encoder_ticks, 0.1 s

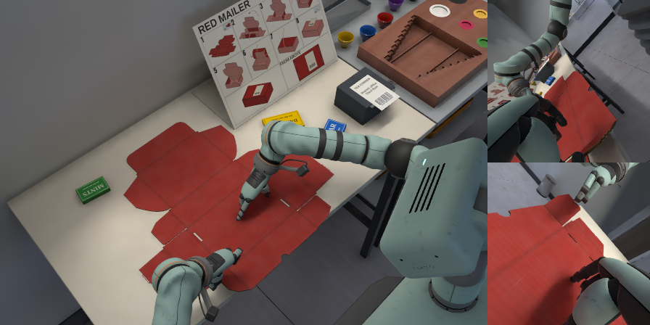R joints 56 31 -38 82 104 -89 -20, 524 -53 11, 1 1 -100, 3 100 1, 60, tips 11 -11 103, 12 86 105, 5 37 58. L joints 36 50 -26 117 107 -80 -12, 425 125 54, 5 -17 -98, -12 98 -17, 26, tips 14 -13 90, 13 -65 91, 5 -37 62. Torso joints 211. Base. Camera 34 432 1116, 44 -41 -80, -69 -72 -1
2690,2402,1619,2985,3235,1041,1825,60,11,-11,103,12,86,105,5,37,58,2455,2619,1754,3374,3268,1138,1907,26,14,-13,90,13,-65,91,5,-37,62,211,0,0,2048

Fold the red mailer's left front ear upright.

2687,2396,1616,2973,3229,1043,1818,45,12,-6,104,13,85,105,5,37,59,2489,2600,1730,3379,3248,1139,1950,24,13,-15,89,13,-66,92,5,-36,63,210,0,0,2048
